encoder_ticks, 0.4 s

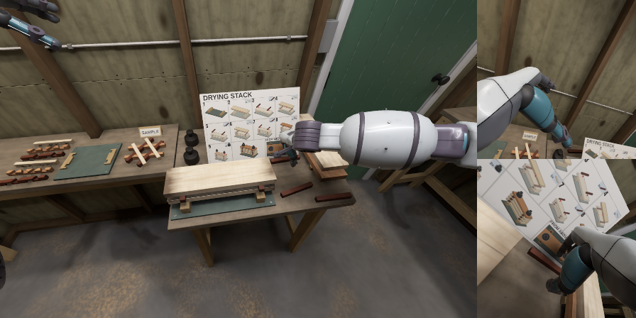R joints 102 59 -102 117 32 -69 67, 697 -282 919, 8 -26 -96, 100 6 6, 42, tips 22 15 153, 22 101 155, 9 55 93. L joints 61 41 11 115 62 -80 56, 715 357 1381, 44 -73 -52, -90 -36 -26, 119, tips 21 14 152, 30 -130 154, 6 -130 154. Torso joints 497. Base. Camera 185 -8 1465, 68 -7 -73, -11 -99 0
3205,2721,890,3381,2409,1268,2806,42,22,15,153,22,101,155,9,55,93,2745,2516,2171,3355,2756,1140,2690,119,21,14,152,30,-130,154,6,-130,154,497,0,0,2048

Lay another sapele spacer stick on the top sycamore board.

3199,2719,889,3377,2402,1272,2811,43,21,15,153,22,102,155,9,54,93,2745,2516,2171,3355,2755,1140,2690,119,21,13,152,30,-130,154,6,-130,154,497,0,0,2048
